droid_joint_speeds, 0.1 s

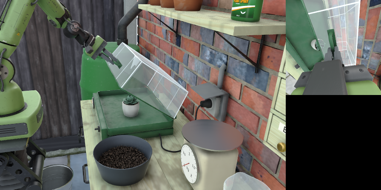R joints -16 24 33 123 44 -8 -60, 460 178 311, 76 0 -65, 65 0 76, 10. Torso joints 337. Camera 285 -980 619, 25 89 -38, 96 -26 1

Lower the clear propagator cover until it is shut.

[-0.27, 0.27, 0.00, 0.52, 0.19, -0.30, 0.63, 1.00, 0.000]
